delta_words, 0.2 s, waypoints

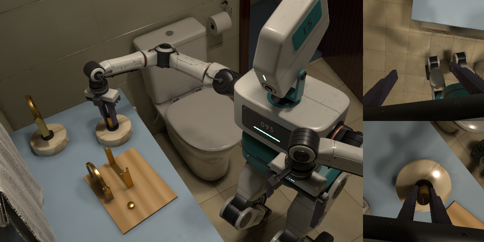R -406 1086 1085, 0 100 0, 92 0 -39, 27. L 201 924 544, 0 100 0, -70 0 71, 128. Base. Camera 1928, -8 72 69, 99 11 0

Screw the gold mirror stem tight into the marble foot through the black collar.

R left 1 near 1 cw 27 close 26 L right 0 B500500500
